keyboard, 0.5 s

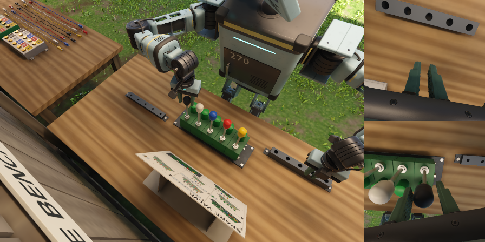R -1 673 510, 2 100 0, -94 2 34, 42. L 450 734 212, -1 100 0, 80 1 -60, 14. Base. Camera 904, -3 85 52, 100 3 0

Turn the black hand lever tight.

R> e10 x41
